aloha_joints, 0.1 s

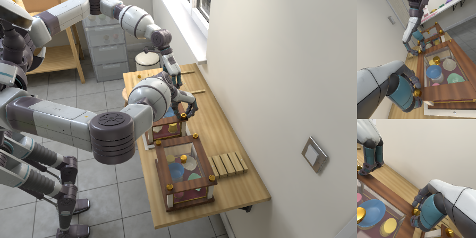R joints 126 43 -112 111 54 -60 76, 750 -116 166, -1 -2 -100, 100 9 -1, 26, tips 21 35 153, 34 82 155, 9 80 154. L joints 122 46 -108 98 108 -42 -25, 748 117 170, 0 1 -100, -39 92 1, 22, tips 20 -35 153, 34 -79 154, 8 -76 154. Torso joints 460. Base. Camera 473 -1040 1067, 19 69 -70, 97 -25 1
[2.132, 0.811, -1.888, 1.703, 1.883, -0.736, -0.431, 0.19, 0.020, -0.035, 0.153, 0.034, -0.079, 0.154, 0.008, -0.076, 0.154, 2.191, 0.757, -1.962, 1.940, 0.946, -1.049, 1.330, 0.22, 0.021, 0.035, 0.153, 0.034, 0.082, 0.155, 0.009, 0.080, 0.154, 0.460, 0.000, 0.000, 0.000]

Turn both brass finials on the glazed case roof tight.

[2.208, 0.821, -1.990, 1.786, 1.661, -0.635, -0.011, 0.17, 0.021, -0.034, 0.153, 0.034, -0.079, 0.154, 0.008, -0.072, 0.152, 2.194, 0.799, -1.965, 1.923, 1.021, -0.880, 1.066, 0.21, 0.021, 0.035, 0.153, 0.034, 0.081, 0.155, 0.009, 0.080, 0.154, 0.460, 0.000, 0.000, 0.000]
